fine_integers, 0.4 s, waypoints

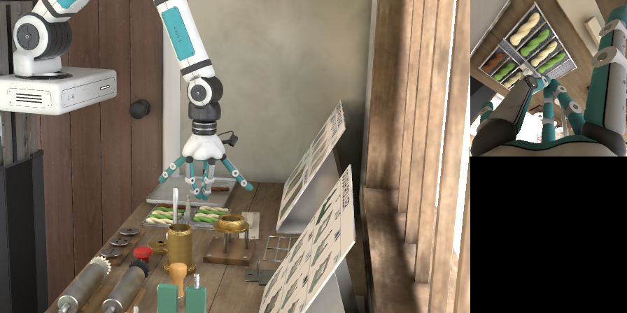R 516 -34 902, -1 0 -100, 13 -99 0, 2, tips 0 -8 147, 109 -35 132, 6 6 150, -7 8 148, -113 -37 129. Base. Camera 1112 -1691 1423, -29 93 -24, 95 30 2
51620,-3406,90169,-31325,-2081,110,238,0,-809,14715,10930,-3545,13244,589,588,15017,-731,843,14762,-11285,-3683,12869,0,0,0

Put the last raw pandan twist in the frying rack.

51955,-2954,84359,-31339,-1938,129,1897,0,-1709,14615,11326,-3680,12864,1014,1375,14628,-1031,1443,14662,-11265,-3693,12858,0,0,0
